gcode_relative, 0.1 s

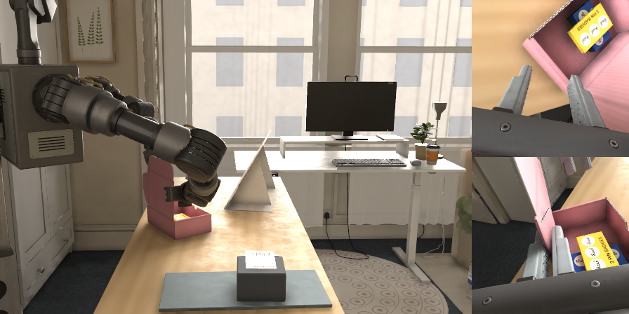R 431 -130 153, 6 96 -26, 100 -7 -4, 6. L 522 83 141, 6 -51 -86, -81 -53 25, 44. Base. Camera -328 -1518 603, 58 79 -20, 81 -59 0

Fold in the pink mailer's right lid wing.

T1 G91 G1 X0.0 Y0.0 Z0.0 A0.0 B0.0 C0.0 S0.0
T2 G91 G1 X-2.3 Y5.9 Z4.0 A-4.1 B-2.1 C-4.7 S43.8
